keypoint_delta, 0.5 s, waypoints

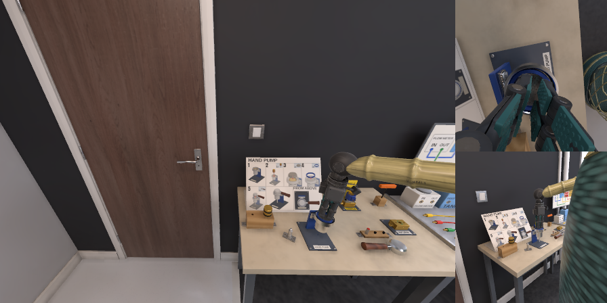R 412 514 503, 0 100 1, -48 1 -88, 12. Base. Camera 1483, 0 42 91, 100 0 0

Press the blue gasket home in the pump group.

R500510500502501504498501496 B500500500
